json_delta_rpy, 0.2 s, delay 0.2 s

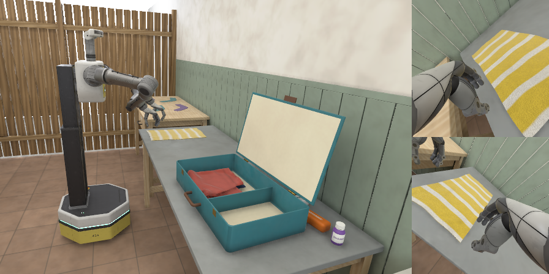R 457 -134 133, 1 0 -100, 99 16 1, 50, tips 13 18 134, 25 84 136, 7 84 136, -11 84 131. L 557 164 102, -2 0 -100, -100 9 2, 49, tips 13 -18 134, 25 -83 135, 7 -83 136, -11 -84 132. Base. Camera 185 -2140 685, 32 90 -30, 95 -32 5

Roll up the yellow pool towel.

{"right": {"position": {"x": 3.5, "y": 11.3, "z": -12.1}, "rotation": {"roll": 0.2, "pitch": -0.3, "yaw": 1.0}}, "left": {"position": {"x": -18.5, "y": -18.0, "z": -1.0}, "rotation": {"roll": 0.0, "pitch": -0.7, "yaw": -0.8}}}
